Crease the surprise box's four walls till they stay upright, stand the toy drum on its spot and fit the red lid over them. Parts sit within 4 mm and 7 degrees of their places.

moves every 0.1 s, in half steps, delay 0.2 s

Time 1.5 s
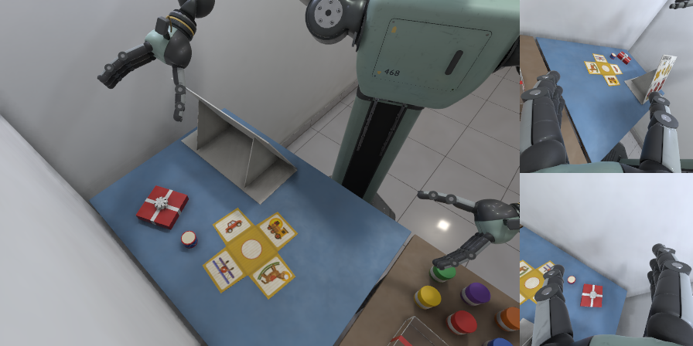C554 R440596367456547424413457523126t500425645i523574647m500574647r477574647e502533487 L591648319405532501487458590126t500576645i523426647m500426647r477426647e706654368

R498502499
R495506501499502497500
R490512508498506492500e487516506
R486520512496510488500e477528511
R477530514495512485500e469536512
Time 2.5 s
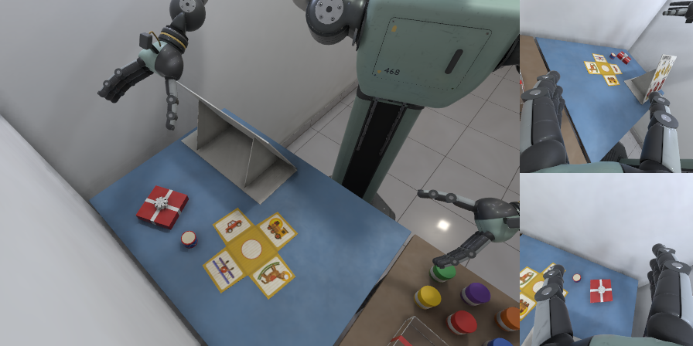C554 R432610371456554428410479539126t500425645i523574647m500574647r477574647e490548491 L591648319405532501487459590126t500576645i523426647m500426647r477426647e706654368

R495592490500516465500e439580484
R505598480504514467500e439580472
R518600471506512466500e440580461
R529602464509512466500e440582449
R539594458512508470500e447574442
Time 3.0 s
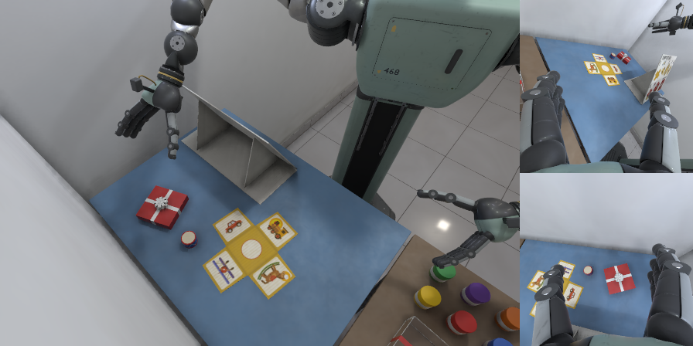C554 R432637367466568435415507552126t500425645i523574647m500574647r477574647e474570485 L591648319405532501487459590126t500576645i523426647m500426647r477426647e706654368

R550590453515506472500e448572428
R555582452517504475500e453564420
R559570449519502481500e459552414
R559560454521500485500
R557546457521498489500
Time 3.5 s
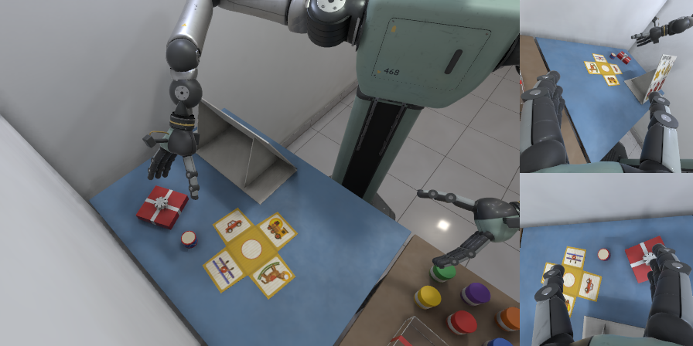C554 R445662354481583447421520559126t500425645i523574647m500574647r477574647e460588466 L591648319405532501487459590126t500576645i523426647m500426647r477426647e706654368

R554538461520498494500e480528410 Le500500500
R547528465518498497500e486516412
R539516470516498500500e492508418
R536514475517496503500e494504426
R528506477514496504500e499498429
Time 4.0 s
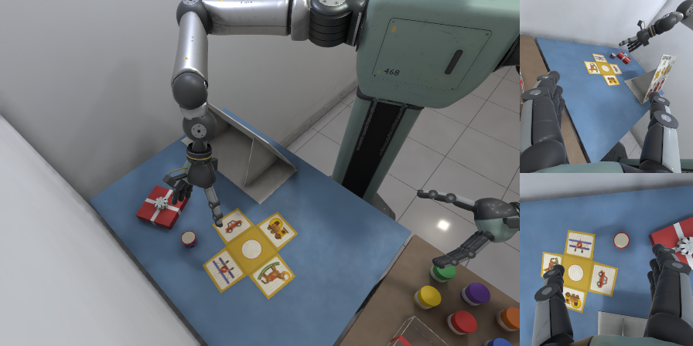C554 R458672344487592463421514560126t500425645i523574647m500574647r477574647e455595442 L591648319405532501487459590126t500576645i523426647m500426647r477426647e706654368

R522502483511498505500
R517498487510500506500
R512498491507500504500
R508498495505498503500
R503498499
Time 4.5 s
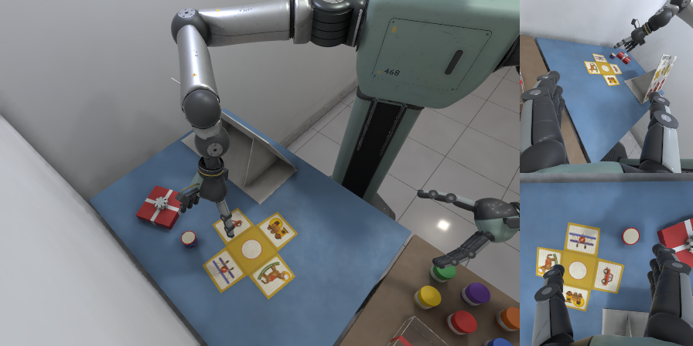C554 R463673339484595472420504560126t500425645i523574647m500574647r477574647e455594428 L592648319405532501487459590126t500576645i523426647m500426647r477426647e706654368

hold
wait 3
R503496502
hold
hold
hold
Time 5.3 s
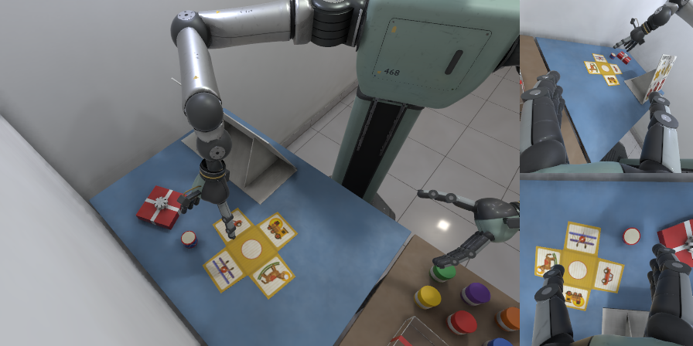C554 R464673339484595473419503559126t500425645i523574647m500574647r477574647e456594427 L591648319405532501487459590126t500576645i523426647m500426647r477426647e706654368

R518498497502504497500 L483506520486506489500
R537500490506508494500e503492460 L462516540471516475500
R549512481511512490500e509488440 L452530548455528463500
R556526478514514488500e515486422 L450542551446538453500
R554534481514516488500e517486426 L457542544450540455500
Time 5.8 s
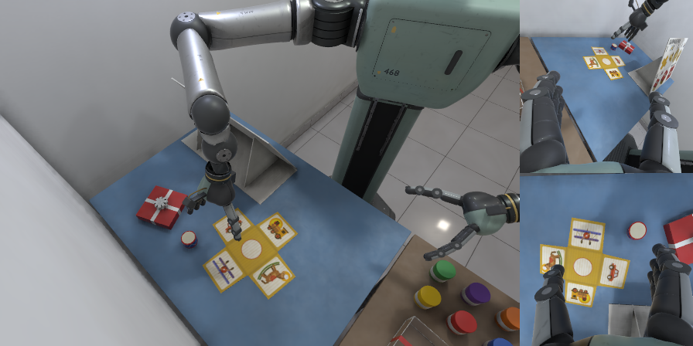C554 R470674337487597478423504564126t500425645i523574647m500574647r477574647e457593419 L584653326412548504493480598126t500576645i523426647m500426647r477426647e702652358

R546532486514516488500e520488433 L464538536457542460500e418470401
R541532490514514488500e522490436 L466536536462544463500e426442394
R538538488513514489500e524494437 L465542537466546463500e428416391
R536542487514514492500e526502438 L466550536470548461500e414406399
R530542490511512493500e524512449 L472554530476546467500e413418424
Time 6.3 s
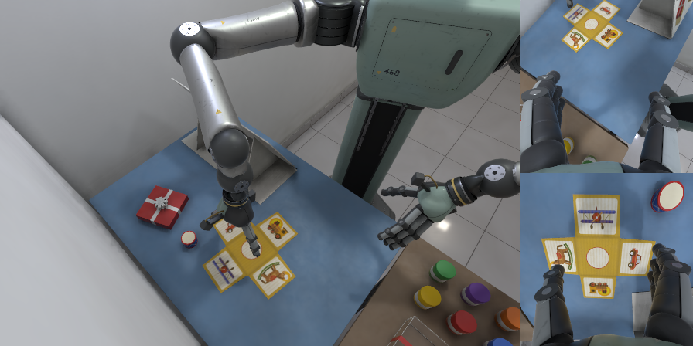C554 R483685332496600494434502575126t500425645i523574647m500574647r477574647e462590401 L574665337439579508533517593126t500576645i523426647m500426647r477426647e682639330

R516538496508508495500 L482552522485536475500e432444454
R509522501504504498500 L491536515491520485500e458470477
L498512508496508495500e482486491
R503498502 L502500504
hold
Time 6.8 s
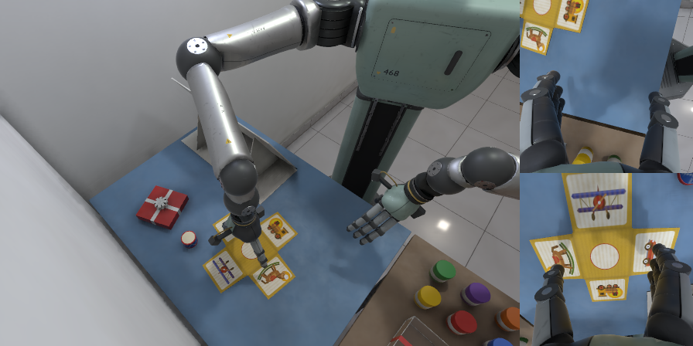C554 R487693331500600501439499579126t500425645i523574647m500574647r477574647e466592394 L569677342459591509561519577126t500576645i523426647m500426647r477426647e667625318

hold
hold
hold
hold
hold
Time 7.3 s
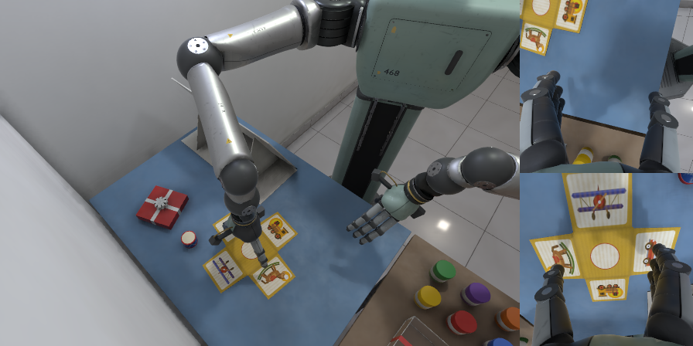C554 R487693331499600501439499579126t500425645i523574647m500574647r477574647e466592394 L569677342459591510561519577126t500576645i523426647m500426647r477426647e667625318

R505516503
R508536502
R508544502
R508540502
R507532504
R506524501
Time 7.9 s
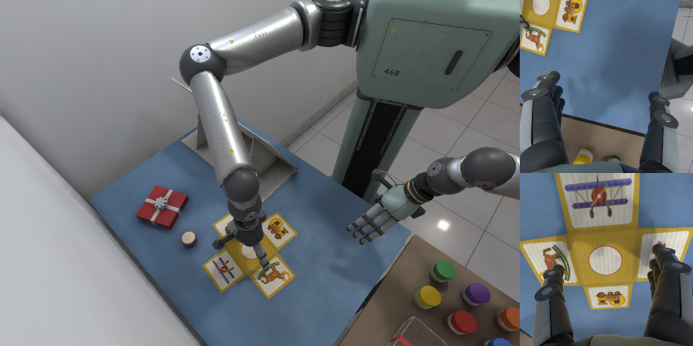C554 R489702331500600501439499579126t500425645i523574647m500574647r477574647e467597392 L569677342459591510561519577126t500576645i523426647m500426647r477426647e667625318

R519512495500496500500
R536508491500494500500
R552508485500490500500
R563506482500488500500m500498501r500497501
R571506480500488500500i500498501
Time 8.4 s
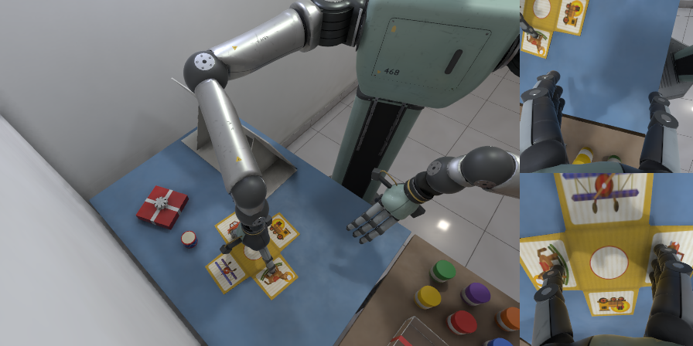C554 R495704329499600500436499577126t500424645i523575646m500576646r477576646e469599388 L569677342459591510561519577126t500576645i523426647m500426647r477426647e667625318

R571506480500488500500m500497501
R570506482500488500500i500497501r500496502
R567506482501488498500m500496501
R553506486501490498500r500496502
R541504490500492500500t500501501r500495502
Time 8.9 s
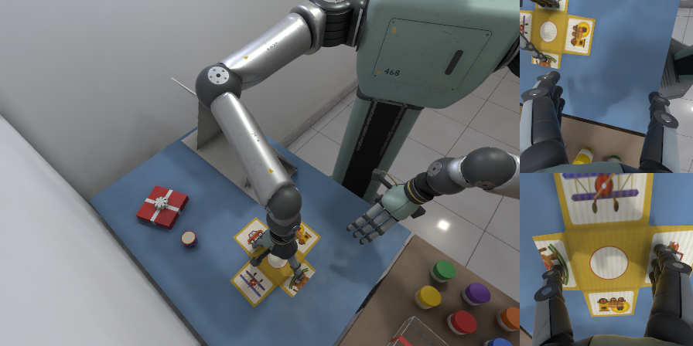C554 R512704323499600501428499569126t500424645i523575646m500575646r477576646e478600378 L569677342459591510561519577126t500576645i523426647m500426647r477426647e667625318

R523490497m500497502
R509470501t500502501i500498501
R502450501i500500501m500500501r500499500
R501442503i500501500m500501499r500502499e495456504
R501462503e499464497
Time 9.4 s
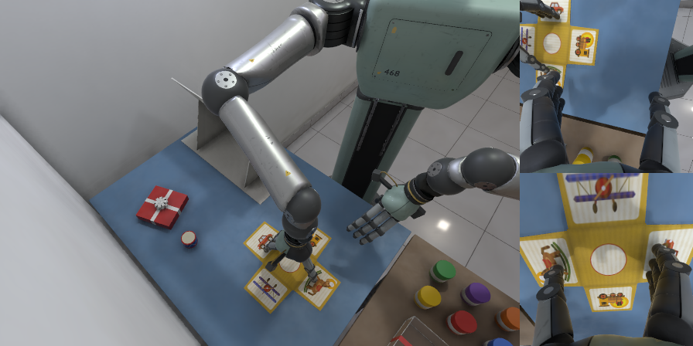C554 R518699321499600501425499566126t500425645i523573647m500572648r477571648e480598375 L569677341459591510561519577126t500576645i523426647m500426647r477426647e667625318

R501486503m500501499
hold
Rm500501500r500501500
hold
hold
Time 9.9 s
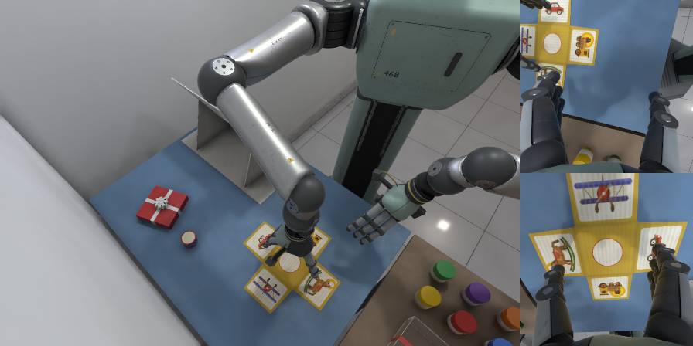C554 R518694321499600501425499566126t500425645i523574647m500574647r477573647e479593375 L569677341459591510561519577126t500576645i523426647m500426647r477426647e667626317

Lt500494503i500503502m500503502r500503502
Lt500466510i500516506m500516506r500516506
Lt500432508i500538510m500538510r500538510
Lt500406492i500550508m500550508r500550508
Lt500413479i500548504m500548504r500548504
R502498501 Li500530500m500530500r500530500
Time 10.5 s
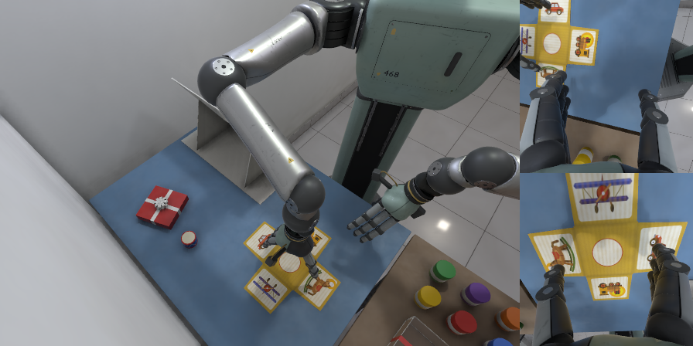C554 R518694321499600501425499566126t500425645i523574647m500574647r477574647e479593375 L569677342459591510561519577072t500538655i523448654m500448654r477448654e667626317

hold
Lt500487492i500506499m500510499r500506499
Lt500494494i500514490m500521491r500514490
Lt500509501i500508476m500524475r500508476
Lt500518501i500501459m500522458r500501459
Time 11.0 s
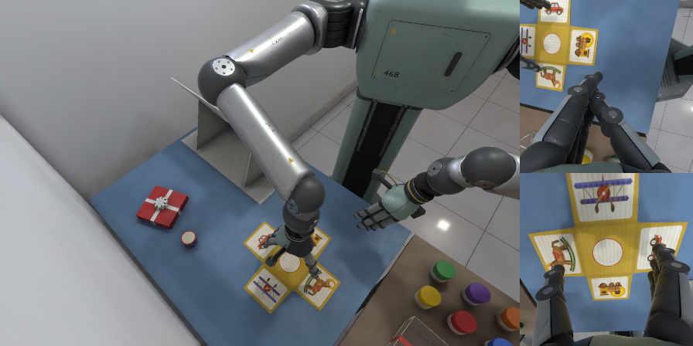C554 R518694321499600501425499566126t500425645i523574647m500574647r477574647e479593375 L569677342459591510561519577000t500480644i523487656m500469658r477487656e667626317

Lt500518501i500492465m500514456r500492465
Lt500516503i500491479m500517464r500491479
Lt500508500m500504484
Lt500506500i500496497m500498496r500496497
Lt500504500i500498496m500499498r500498496
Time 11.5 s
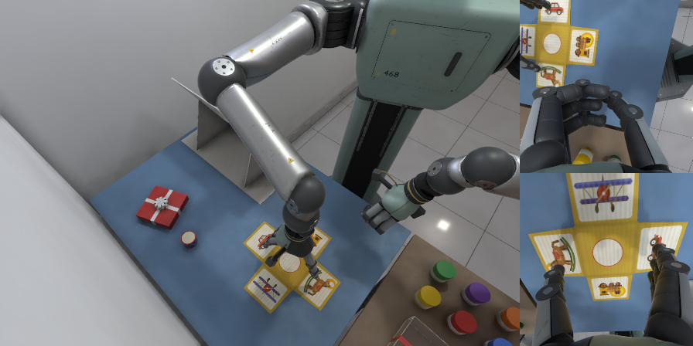C554 R518694321499600501425499566126t500425645i523574647m500574647r477574647e479593375 L569677342459591510561519577000t500497644i523492612m500489612r477492612e667626317

Lt500502501i500507502m500500497r500507502
Li500507502m500501498r500507502
Li500507502r500507502
Li500507502r500507502
Lt500499501i500507501m500501499r500507501
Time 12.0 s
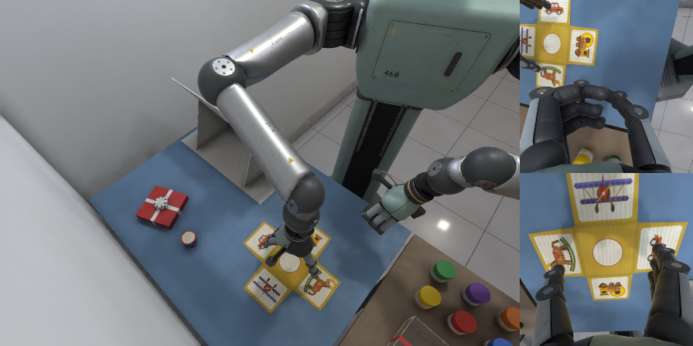C554 R518694321499600501425499566126t500425645i523574647m500574647r477574647e479593375 L569677342459591510561519577000t500501644i523495612m500488609r477495612e667626317

Li500507501r500507501
Lt500499500i500507501m500501500r500507501
Li500507501r500507501
Li500507501r500507501
Li500507500r500507500
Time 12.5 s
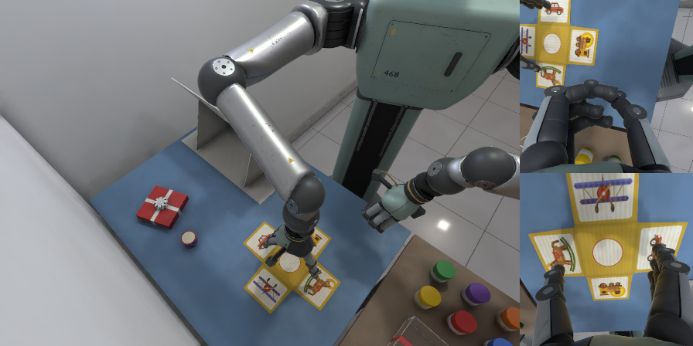C554 R518694321499600501425499566126t500425645i523574647m500574647r477574647e479593375 L569677342459591510561519577000t500500645i523505614m500489608r477505614e667626317

Li500507500r500507500
Li500507500r500507500
Li500505501r500505501
Li500503503r500503503
Li500501504r500501504
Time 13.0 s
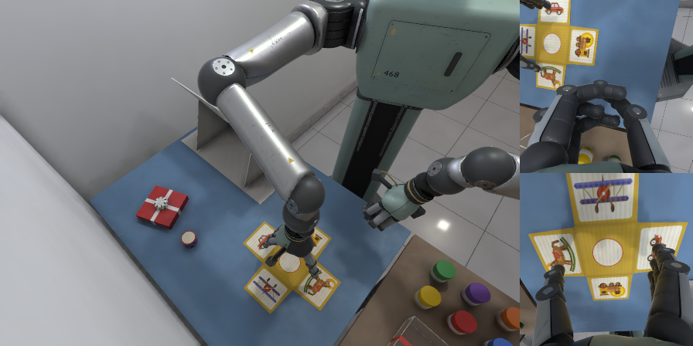C554 R518694321499600501425499566126t500425645i523574647m500574647r477574647e479593375 L569677342459591510561519577000t500500645i523515616m500489608r477515616e667626317

L501498503i500500505r500500505
Li500499504r500499504
Li500499503r500499503
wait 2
Rt500505502i500497501m500497502r500497501
Rt500533510i500483506m500484506r500483506
Rt500567508i500461510m500462510r500460510
Rt500594492i500448508m500450508r500448508
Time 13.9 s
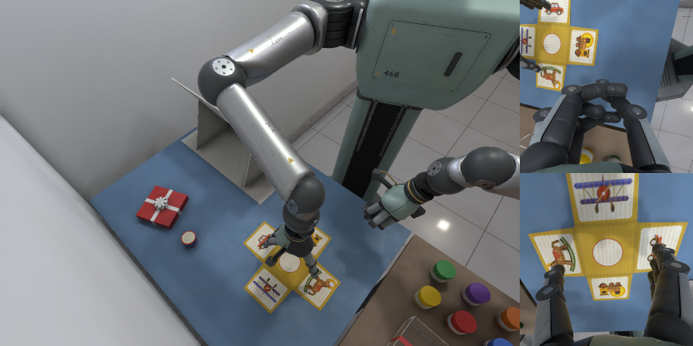C554 R518694321499600501425499566126t500427646i523572647m500573647r477573647e479593375 L569677342459591510561519577000t500500645i523515623m500489608r477515623e667626317

Rt500587479i500453503m500453504r500452503
Ri500471500m500470500r500471500
Rr500487499
Rt500513492i500495499m500490499r500495499
Rt500506495i500486491m500479491r500487491
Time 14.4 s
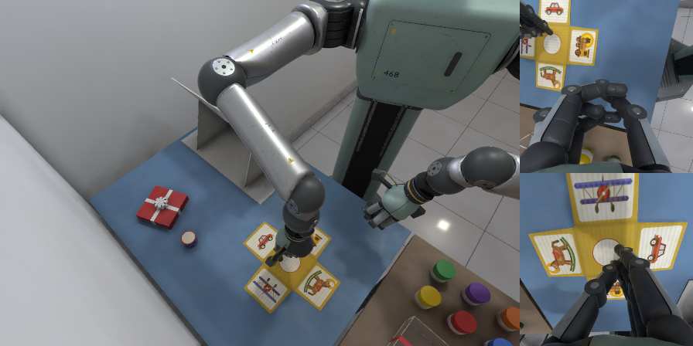C554 R518694321499600501425499566000t500518644i523516656m500529658r477516656e479593375 L569677342459591510561519577000t500500645i523515623m500489608r477515623e667626317

Rt500492499i500492476m500476475r500493476
Rt500483500i500500459m500478458r500500459
Rt500483500i500508465m500486456r500508465
Ri500509479m500483464
Rt500495499m500495483
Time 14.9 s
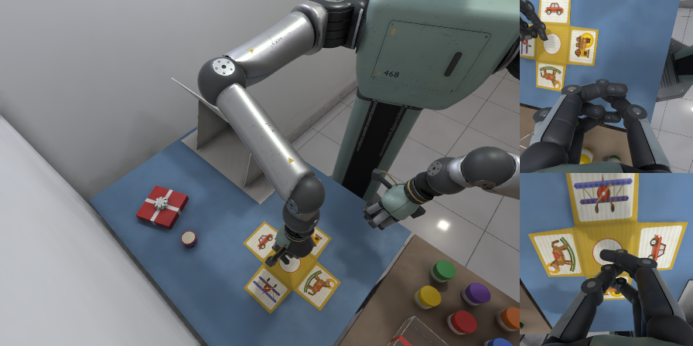C554 R518694321499600501425499566000t500514640i523502624m500526640r477503624e479593375 L569677342459591510561519577000t500500645i523515623m500489608r477515623e667626317

Rt500493501i500504497m500501497r500504497
Rt500495501i500502496m500501498r500502496
Rt500496502i500493502r500493502
Ri500493502r500493502
Rt500500501i500493502m500499499r500493502
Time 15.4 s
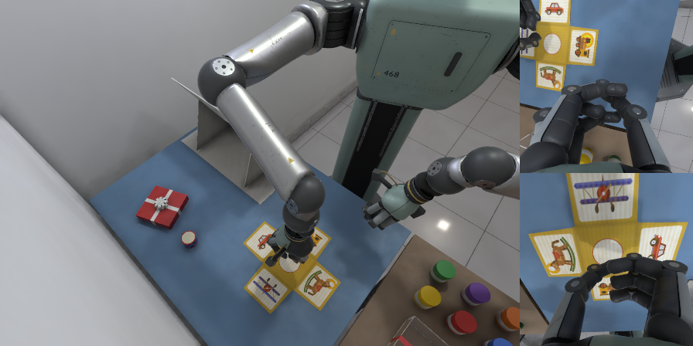C554 R518694321499600501425499566000t500500643i523511610m500513611r477511610e479593375 L569677342459591510561519577000t500500645i523515623m500489608r477515623e667626317

Ri500493502r500493502
Ri500493501m500499499r500493502
Rt500501500i500493501m500499499r500493501
Ri500493501r500493501
Ri500493501r500493501
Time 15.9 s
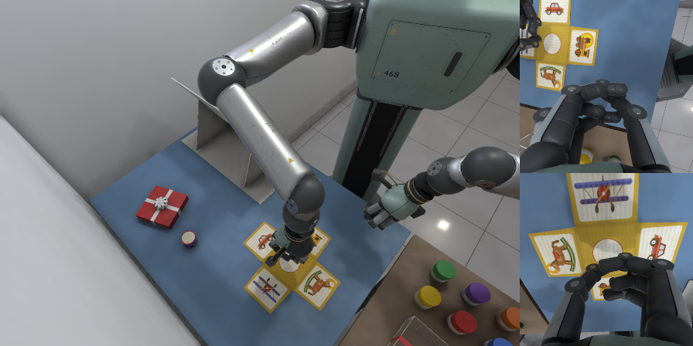C554 R518694321499600501425499566000t500499645i523499614m500512609r477500614e479593375 L569677342459591510561519577000t500500645i523515623m500489608r477515623e667626317

Ri500493501r500493501
Ri500493500r500493500
Ri500493500r500493500
Ri500493500r500493500
Ri500495501r500495501
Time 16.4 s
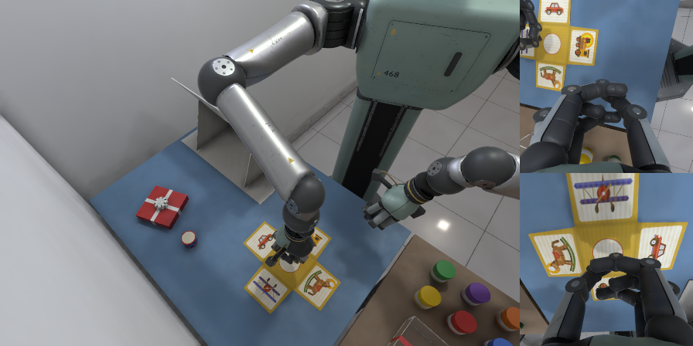C554 R518694321499600501425499566000t500500645i523489615m500511608r477490616e479593375 L569677342459591510561519577000t500500645i523515623m500489608r477515623e667626317

R493492493498510499500i500497503r500497503 L493496503
R479480480494528499500i500499504r500499504 L477494503e477478488
R466476468489550498500i500500505r500500505 L456498503e460464481
R456482457485568498500i500501504r500501504 L441510504e445466483
R452490452483580497500 L434520504e438468486
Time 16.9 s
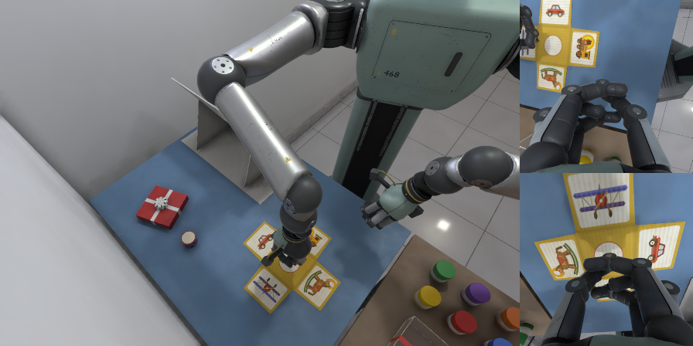C554 R515691318499600498436501577000t500500645i523484619m500511608r477484620e478592377 L566676342459591510561519577000t500500645i523515623m500489608r477515623e662622315

R454494453484584492500 L432526503e436482494
R457496455483586490500 L435530503
R458500458481586489500 L439534505500498500500
R457504455481584486500 L441540504
R454512453482580484500 L446544504
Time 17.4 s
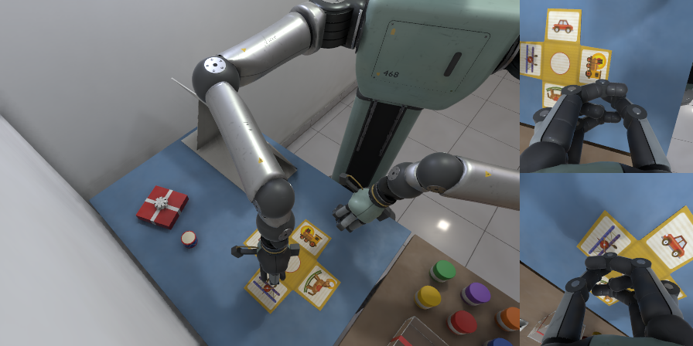C554 R502690304498599484509517598000t500500645i523485622m500511608r477485623e475597380 L547683342459591510561519577000t500500645i523515623m500489608r477515623e645619314

R459522459483570485500 L458544503e465534519
R474530470487550487500 L477538503
R485524482491530492500 L492526502
L499510502
R502500501
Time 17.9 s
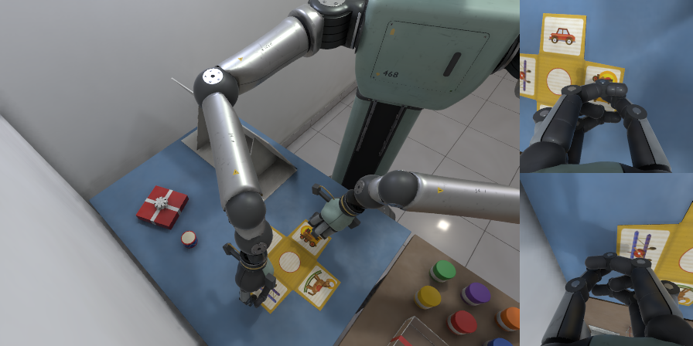C554 R491696293497596472566523571000t500500645i523485622m500511608r477485623e475605382 L536695343460591510560518578000t500500645i523515623m500489608r477515623e636626318

R503498502499500502500
hold
R502498501500500500500
hold
hold
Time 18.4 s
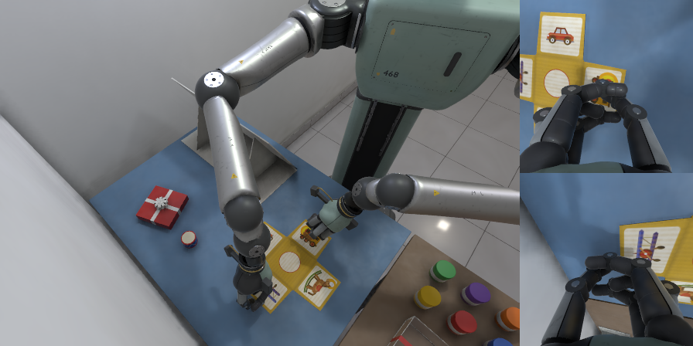C554 R491697293496596471568524569000t500500645i523485622m500511608r477485623e475605382 L535696343459591510560519578000t500500645i523515623m500489608r477515623e636626318

L504498500
hold
hold
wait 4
R503526507 L505524503
R501550510 L510548503
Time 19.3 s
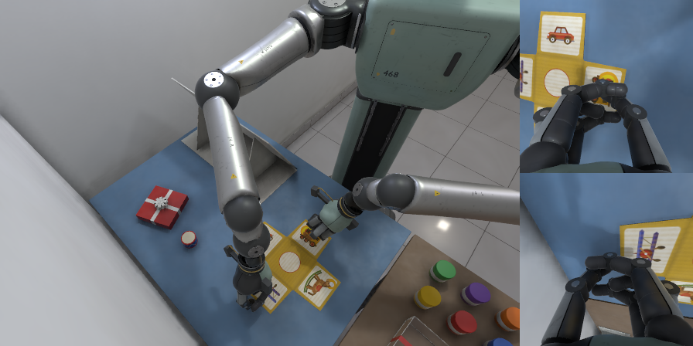C554 R491697293496596471568524569000t500500645i523485622m500511608r477485623e475605382 L536696343459591510560519578000t500500645i523515623m500489608r477515623e637626318

R500544507 L510542503
R502522504 L506522501
R504510505 L503510502
L503508499
hold
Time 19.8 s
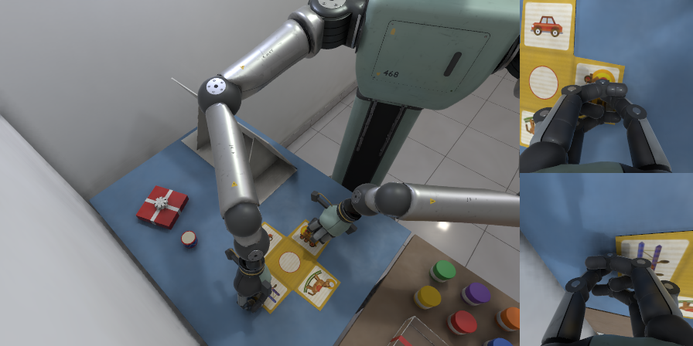C554 R490704294496595470568524569000t500500644i523485622m500511608r477485623e475609382 L537703344459591510560519578000t500498643i523515623m500489608r477515623e638631320

hold
R514506516t500500501
R522504525
R522504525
R516502519
R511494513
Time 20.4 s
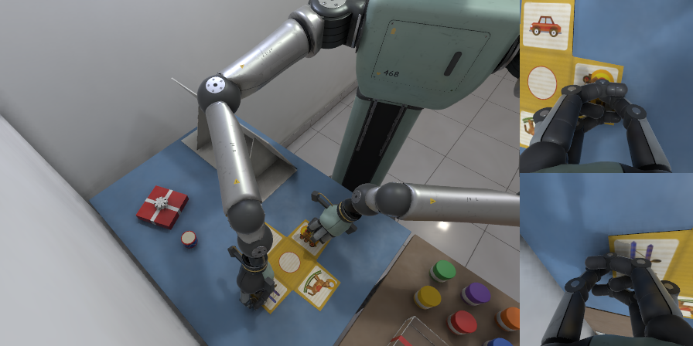C554 R493704297496595470568525569000t500498645i523485622m500511608r477485623e474609384 L537703344459591510560519578000t500497643i523515623m500489608r477515623e638631320

R508484510
R507474507
R508468510
R513462513e495478501
R517456518
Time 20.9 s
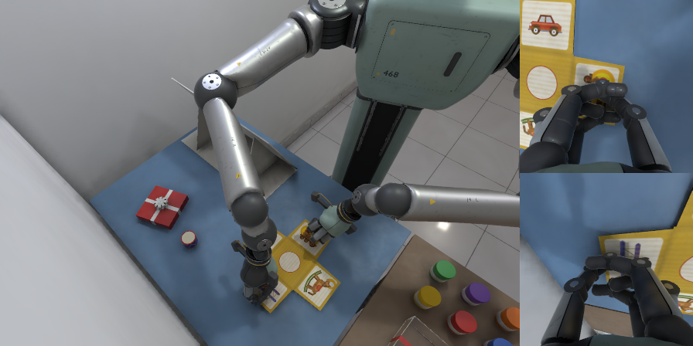C554 R494700298496595470568524569000t500494648i523485622m500511608r477485623e472607385 L537703343459591510560519578000t500497642i523515623m500489608r477515623e638631320

R523454523
R523454523503500502500
R499474497503500499500
R473500467501500498500
R462530455
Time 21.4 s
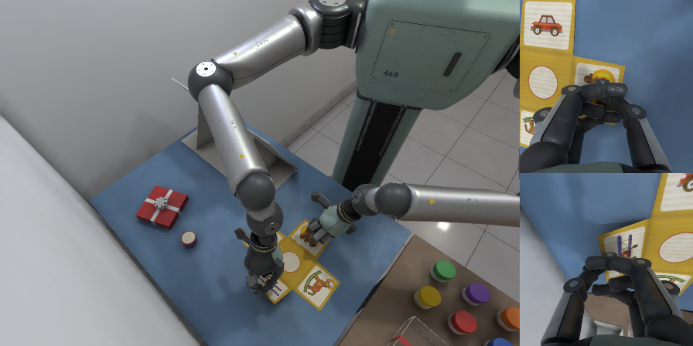C554 R498689302495596471568525569000t500495647i523485622m500511608r477485623e471602387 L537703343459591509560519578000t500497642i523515623m500489608r477515623e638631320

R466550463
R482556480
R496554495
R510534511
R520512521
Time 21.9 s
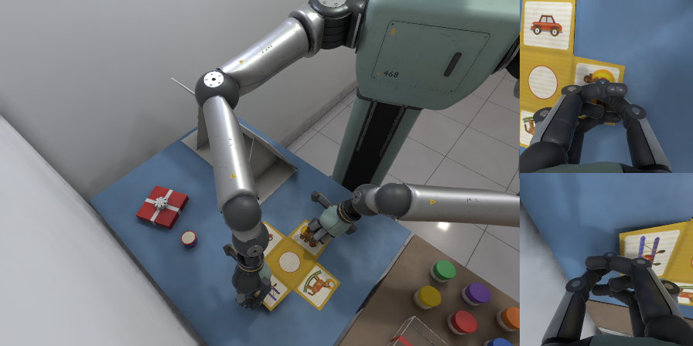C554 R490700293496596471568523569000t500499645i523485622m500511608r477485623e475607382 L537703343459591509560519578000t500496642i523515623m500489608r477515623e638631320

R523496523
R520490521
R517474518i500501501
R517458518501500498500i500502502
R521452522510498492500i500502503
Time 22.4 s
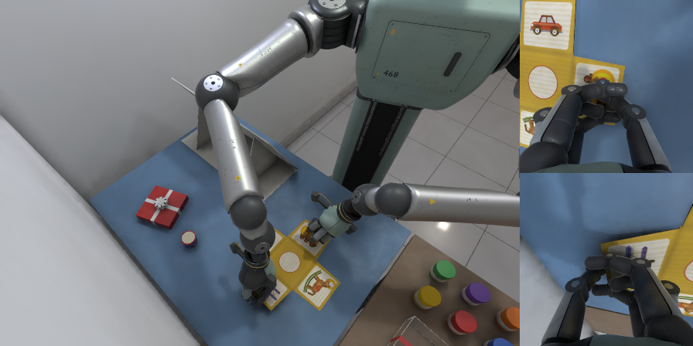C554 R493702298496596471569524569000t500497646i523484622m500511608r477485623e474608384 L537703343459591509560519578000t500496642i523515623m500489608r477515623e638631320

R527454528518496485500i500503504e505470484
R532460531524496487500i500503504
R535468535526494488500i500502504
R540480538529494487500e524480468
R539494540530496490500e529478464
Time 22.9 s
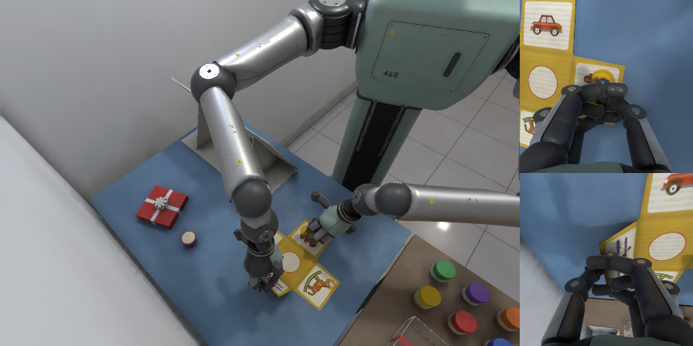C554 R500690305505599484568508573000t500495647i523486624m500511608r477485623e474601382 L537703343459591509560519578000t500496642i523515623m500489608r477515623e638631320

R539508540528498489500e529480464
R536518536527498486500e530492469
R530530532524498484500i500497496e528502470
R526536527523498481500i500495493e531510472
R521534522520498482500i500497496e533510469
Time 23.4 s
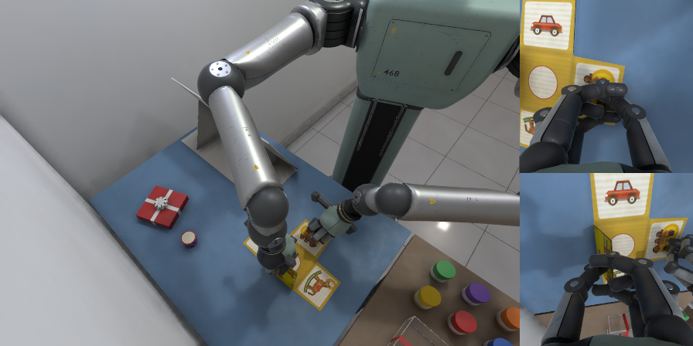C554 R510690316516598510566482573000t500497646i523487627m500511608r477485623e480597374 L537703343459591509560519578000t500496642i523515623m500489608r477515623e638631320

R520538521520498482500i500500499e541512464
R514536516513498487500i500501501e532510470
R511534509507500493500e525514482
R506520506e515508491
hold
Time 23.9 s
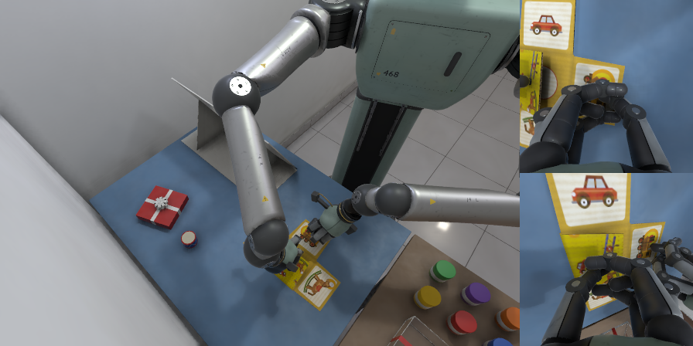C554 R515700321530592526560460569000t500500645i523485622m500511608r477485623e488599368 L537703343459591510560519578000t500496642i523515623m500489608r477515623e638631320

hold
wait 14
R502500504
R497486501
R494470494
R489462487496500502500e503468495
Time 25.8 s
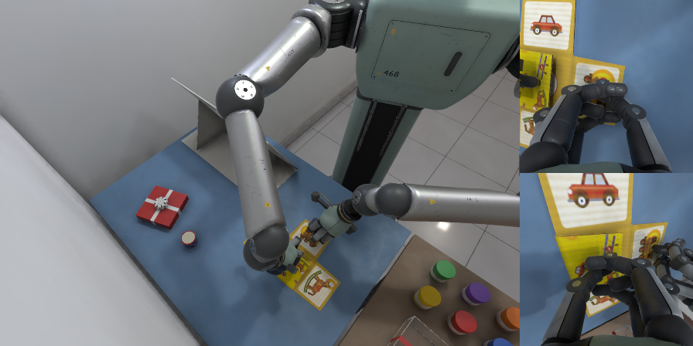C554 R515701321531591527560459569000t500501644i523485622m500511608r477485623e488598367 L537703343459591509560519578000t500496642i523515623m500489608r477515623e638631320

R484462483494500506500e501462494
R480462479489500510500
R477468477488500512500
R474474473485502509500
R474482473481502507500
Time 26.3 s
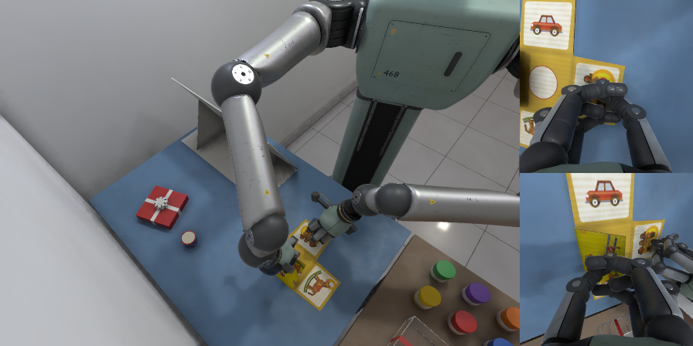C554 R510691316525595520562468571000t500500645i523485622m500511608r477485623e487590368 L537703343459591509560519578000t500496642i523515623m500489608r477515623e638631320

R474488473481502507500
R475488475481502507500
R483460482481502507500
R488434488483502508500
R494450494
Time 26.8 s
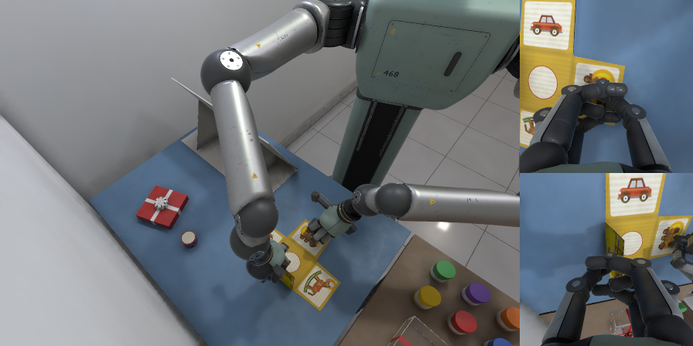C554 R503686308519598504566485574000t500500645i523485622m500511608r477485623e481585374 L537703343459591510560519578000t500496642i523515623m500489608r477515623e638631320

R501482498
R503498499
hold
L502502501
R497498498 L502486501
